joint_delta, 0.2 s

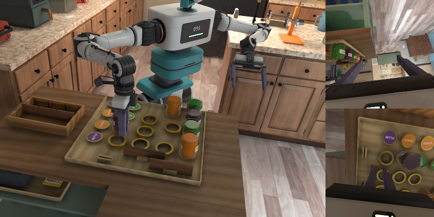R joints 92 92 -84 91 90 -98 -39, 355 -575 995, -1 0 -100, -62 79 1, 21. L joints 73 56 -81 134 38 -41 48, 477 36 1049, 60 -64 -47, 73 69 0, 128. Torso joints 390. Base. Camera 1033 -1052 1636, -60 59 -54, 66 74 8

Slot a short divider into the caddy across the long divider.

R490411511444493508529500 L499500500499500502499500 B500500500
